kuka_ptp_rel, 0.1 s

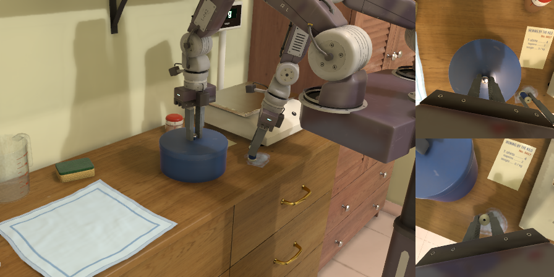R joints -43 60 107 2 -4 -2, 374 108 38, 22 20 -96, 68 -73 0, 25. L joints 14 49 102 -1 29 -14, 438 287 105, 0 0 -100, 0 -100 0, 20. Torso joints 792. Camera -483 965 605, 72 -57 -41, -61 -79 4

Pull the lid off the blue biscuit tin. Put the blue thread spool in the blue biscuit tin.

R: PTP_REL {A1 -0.08, A2 -1.54, A3 0.84, A4 0.79, A5 0.68, A6 -0.71}
R: GRIP(18.9)
L: PTP_REL {A1 0.05, A2 -1.01, A3 0.35, A4 0.01, A5 0.64, A6 -0.05}
L: GRIP(11.5)
